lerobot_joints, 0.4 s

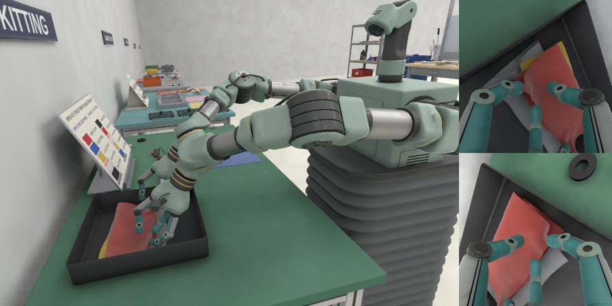R joints 103 9 -125 65 -112 54 52, 741 -74 51, 58 1 -81, -81 -1 -58, 38, tips 0 -27 147, 23 13 146, -23 14 146. L joints 104 11 -127 68 -113 53 55, 736 92 50, 58 0 -82, 82 0 58, 37, tips 0 27 146, 23 -13 147, -23 -13 147. Torso joints 315. Base. Camera 645 701 481, -18 -91 -37, -98 21 -5
{"right_j1.pos": 102.9, "right_j2.pos": 8.6, "right_j3.pos": -125.2, "right_j4.pos": 65.0, "right_j5.pos": -112.3, "right_j6.pos": 54.0, "right_j7.pos": 52.2, "right_grip.pos": 27, "right_thumb_x.pos": 0.0, "right_thumb_y.pos": -27.0, "right_thumb_z.pos": 146.7, "right_index_x.pos": 23.4, "right_index_y.pos": 12.9, "right_index_z.pos": 146.2, "right_middle_x.pos": -23.5, "right_middle_y.pos": 13.7, "right_middle_z.pos": 146.2, "left_j1.pos": 104.1, "left_j2.pos": 10.7, "left_j3.pos": -126.8, "left_j4.pos": 68.2, "left_j5.pos": -113.0, "left_j6.pos": 53.2, "left_j7.pos": 54.6, "left_grip.pos": 26, "left_thumb_x.pos": 0.0, "left_thumb_y.pos": 26.7, "left_thumb_z.pos": 146.5, "left_index_x.pos": 23.3, "left_index_y.pos": -13.1, "left_index_z.pos": 146.8, "left_middle_x.pos": -23.2, "left_middle_y.pos": -13.1, "left_middle_z.pos": 146.6, "t1.pos": 314.7, "forward.pos": 0.0, "left.pos": 0.0, "turn_left.pos": 0.0}

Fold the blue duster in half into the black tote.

{"right_j1.pos": 104.8, "right_j2.pos": 9.4, "right_j3.pos": -125.3, "right_j4.pos": 68.6, "right_j5.pos": -111.6, "right_j6.pos": 56.4, "right_j7.pos": 52.8, "right_grip.pos": 27, "right_thumb_x.pos": 0.0, "right_thumb_y.pos": -26.8, "right_thumb_z.pos": 146.7, "right_index_x.pos": 23.6, "right_index_y.pos": 12.9, "right_index_z.pos": 146.1, "right_middle_x.pos": -24.2, "right_middle_y.pos": 13.9, "right_middle_z.pos": 146.3, "left_j1.pos": 106.0, "left_j2.pos": 11.8, "left_j3.pos": -126.8, "left_j4.pos": 72.2, "left_j5.pos": -112.7, "left_j6.pos": 54.7, "left_j7.pos": 55.5, "left_grip.pos": 27, "left_thumb_x.pos": 0.0, "left_thumb_y.pos": 26.7, "left_thumb_z.pos": 146.4, "left_index_x.pos": 24.0, "left_index_y.pos": -13.5, "left_index_z.pos": 146.7, "left_middle_x.pos": -24.3, "left_middle_y.pos": -13.7, "left_middle_z.pos": 146.5, "t1.pos": 314.7, "forward.pos": -0.1, "left.pos": 0.0, "turn_left.pos": 0.0}
